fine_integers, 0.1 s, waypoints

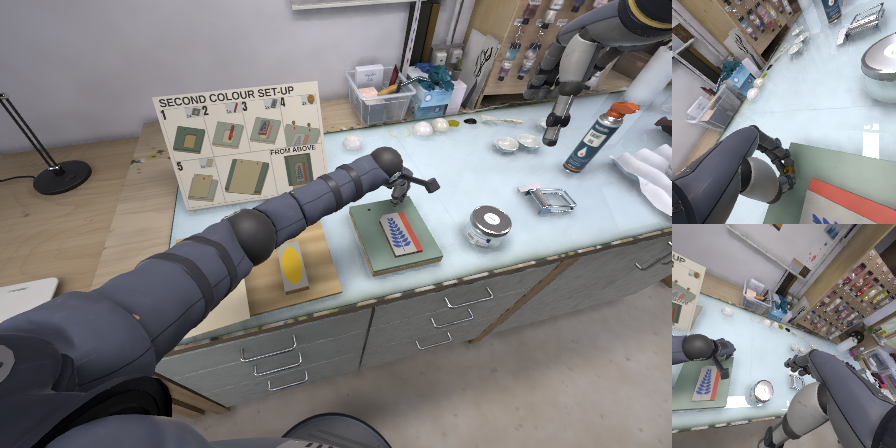R 536 -151 422, 0 0 -100, 100 0 0, 96, tips 15 -12 123, 21 106 124, 4 106 125, -13 107 122, -28 104 102. L 705 1 49, 3 0 -100, -96 27 -3, 7, tips 15 -35 124, 24 -58 125, 6 -57 125, -10 -43 56, -22 -42 51. Base. Camera 124 20 619, 61 16 -77, 26 -97 0
53640,-15088,42245,-22219,-22208,-7,9600,1493,-1203,12306,2111,10564,12424,394,10632,12533,-1255,10668,12163,-2815,10435,10223,70486,97,4871,-18871,24866,-324,715,1530,-3542,12403,2366,-5788,12547,604,-5725,12470,-999,-4284,5616,-2182,-4171,5110,0,0,0

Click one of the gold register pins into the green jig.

53687,-15046,42222,-22217,-22209,-2,9600,1492,-1200,12307,2112,10562,12425,393,10631,12533,-1256,10666,12164,-2816,10434,10224,70466,91,4254,-19463,24501,-249,0,1738,-5081,11877,2177,-4870,12228,618,-4978,12105,-1022,-4233,5583,-2143,-4171,5104,-1,2,-1
